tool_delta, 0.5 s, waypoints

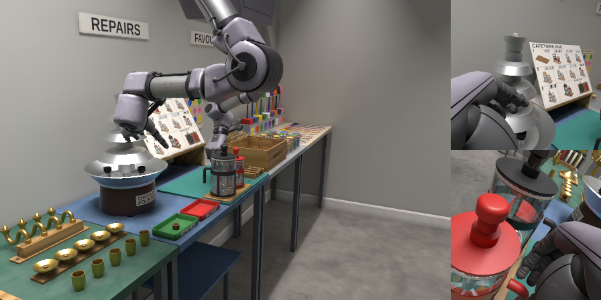R -9 420 1491, 16 98 -8, -45 0 -89, 25, tips 15 27 125, 22 66 125, 5 67 125, -11 40 63, -27 38 57. L -208 211 1057, 38 68 63, 68 25 -69, 96, tips 15 11 123, 26 -102 125, 5 -105 125, -16 -104 122, -39 -101 104. Base. Camera 513, 0 23 97, 100 -1 0

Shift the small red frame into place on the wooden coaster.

R503500484500500500503t500499500i500503500m500502500r500500503l500500502 L500500500500500500500t500500501i500498499r500500500l500500500 B500500500
